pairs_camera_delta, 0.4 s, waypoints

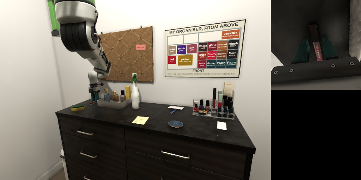R -361 93 1235, 5 98 21, 86 7 -51, 36. Base. Camera 361, -5 -98 -22

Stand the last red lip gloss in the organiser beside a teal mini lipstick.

position x=+1 y=+7 z=+2 rotation rx=+0.4 ry=+0.0 rz=+0.0 grip=-14 | base forward=+0 left=+0 turn_left=+0.0
